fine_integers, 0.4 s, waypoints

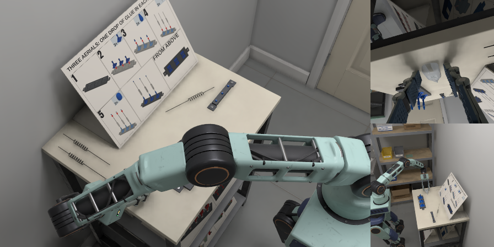R 504 233 25, -1 -71 -70, 100 -1 -1, 50. Base. Camera 111 557 1084, 32 -45 -83, -82 -57 0
50424,23259,2508,17651,17566,-7476,4956,0,0,0

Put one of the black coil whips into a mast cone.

54349,22871,7139,15634,19179,-6585,2953,-1,-9,-1
